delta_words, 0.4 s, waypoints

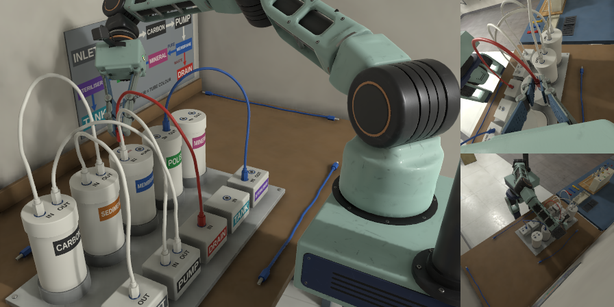R -221 395 842, 6 66 -75, -100 9 -1, 14. Base. Camera 626, 0 48 88, 100 -1 0

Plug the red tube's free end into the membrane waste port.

R right 1 down 8 tipright 1 close 14
